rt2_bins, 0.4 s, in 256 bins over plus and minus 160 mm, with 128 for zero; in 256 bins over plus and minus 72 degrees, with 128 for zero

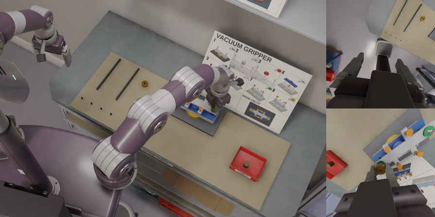R 494 -453 132, 0 -1 -100, 68 73 -1, 29. L 396 142 370, 0 0 -100, 0 -100 0, 94. Base. Camera -349 -407 1627, 46 9 -88, 25 -97 3

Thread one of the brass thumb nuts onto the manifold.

0 128 128 123 128 128 128 200 128 128 128 128 128 128 0 128 128 128
